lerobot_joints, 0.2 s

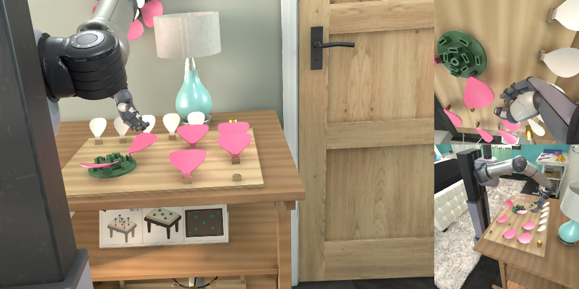R joints 115 5 25 71 -47 -87 1, 492 -168 895, -74 -62 -25, 32 1 -95, 18, tips 12 24 104, 18 54 105, 4 54 106, -10 55 102. Torso joints 746. Base. Camera -649 -340 1237, 94 -3 -35, -6 -100 -7
{"j1.pos": 115.2, "j2.pos": 4.8, "j3.pos": 25.0, "j4.pos": 70.9, "j5.pos": -47.2, "j6.pos": -87.1, "j7.pos": 1.1, "grip.pos": 22, "thumb_x.pos": 12.4, "thumb_y.pos": 24.1, "thumb_z.pos": 104.5, "index_x.pos": 17.9, "index_y.pos": 54.3, "index_z.pos": 105.5, "middle_x.pos": 3.7, "middle_y.pos": 54.5, "middle_z.pos": 105.5, "ring_x.pos": -10.4, "ring_y.pos": 54.7, "ring_z.pos": 101.8, "t1.pos": 746.0, "forward.pos": 0.0, "left.pos": 0.0, "turn_left.pos": 0.0}

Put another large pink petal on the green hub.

{"j1.pos": 119.0, "j2.pos": 5.4, "j3.pos": 23.5, "j4.pos": 77.6, "j5.pos": -54.3, "j6.pos": -80.8, "j7.pos": -4.3, "grip.pos": 22, "thumb_x.pos": 12.2, "thumb_y.pos": 23.9, "thumb_z.pos": 104.5, "index_x.pos": 17.8, "index_y.pos": 54.4, "index_z.pos": 105.5, "middle_x.pos": 3.7, "middle_y.pos": 54.5, "middle_z.pos": 105.6, "ring_x.pos": -10.4, "ring_y.pos": 54.5, "ring_z.pos": 101.8, "t1.pos": 746.0, "forward.pos": 0.0, "left.pos": 0.0, "turn_left.pos": 0.0}
